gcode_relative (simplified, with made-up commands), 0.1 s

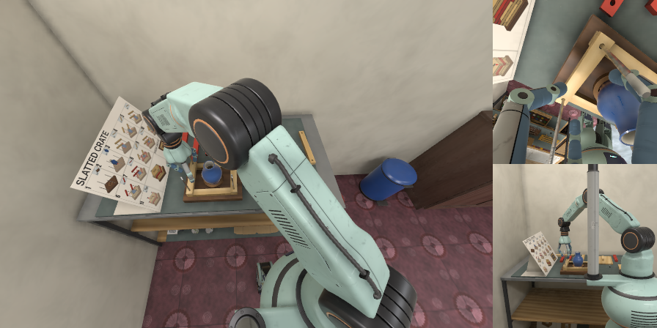R 412 430 135, -9 0 -100, 2 -100 0, 74, tips 0 -21 146, 50 29 146, -50 29 147. Base. Camera 38 206 737, 54 -3 -84, -5 -100 0

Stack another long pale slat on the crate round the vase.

G91 G1 X1.5 Y-3.7 Z21.8 A0.0 B0.0 C0.0 S74.8
